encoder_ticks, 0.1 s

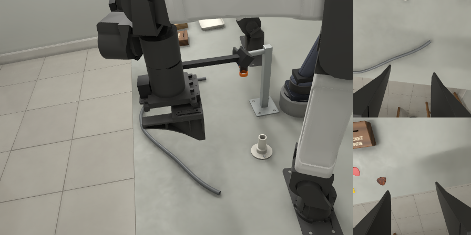R joints 1 27 72 84 91 -4, 398 -297 120, -4 -2 -100, -9 100 -1, 75. L joints 21 -1 95 86 89 24, 261 202 168, 0 -1 -100, -5 100 -1, 68. Camera 252 627 570, 9 -74 -67, -99 1 -13
2064,2357,2862,3000,3082,2007,75,2287,2032,3132,3025,3065,2319,68

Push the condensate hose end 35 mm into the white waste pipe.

2064,2357,2862,3000,3082,2007,75,2298,2069,3163,2999,3072,2248,58
